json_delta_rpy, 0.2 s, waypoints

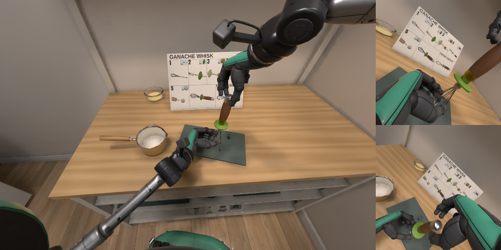R 460 -48 296, -3 1 -100, 93 37 -2, 38, tips 14 20 124, 24 74 126, 6 73 125, -10 40 66, -21 39 60. L 454 -37 118, 39 -89 -26, -92 -40 1, 21, tips 15 -26 124, 21 -61 125, 4 -63 126, -12 -57 121, -28 -59 109. Base. Head 9 41. Camera 119 12 521, 69 11 -72, 15 -99 -1

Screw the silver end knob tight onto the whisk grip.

{"right": {"position": {"x": 0.2, "y": 0.0, "z": -0.3}, "rotation": {"roll": 1.6, "pitch": -1.3, "yaw": 44.1}, "thumb": {"thumb_x": 0.1, "thumb_y": 0.1, "thumb_z": 0.0}, "index": {"index_x": -0.9, "index_y": 0.8, "index_z": 0.0}, "middle": {"middle_x": -0.9, "middle_y": -0.2, "middle_z": 0.0}, "ring": {"ring_x": -0.1, "ring_y": 0.1, "ring_z": 0.0}, "little": {"little_x": 0.3, "little_y": -0.2, "little_z": 0.0}}, "left": {"position": {"x": -0.2, "y": 1.0, "z": 0.6}, "rotation": {"roll": 0.0, "pitch": 0.0, "yaw": 0.2}, "grip": 0.06, "thumb": {"thumb_x": 0.0, "thumb_y": -26.2, "thumb_z": -8.3}, "index": {"index_x": -0.8, "index_y": 11.8, "index_z": -3.8}, "middle": {"middle_x": 0.4, "middle_y": 15.1, "middle_z": -8.2}, "ring": {"ring_x": -0.4, "ring_y": 0.5, "ring_z": 0.1}, "little": {"little_x": 0.1, "little_y": -0.9, "little_z": 0.0}}, "base": {"forward": 0.4, "left": -0.6, "turn_left": 0.0}, "head": {"pan": -0.5, "tilt": 0.0}}
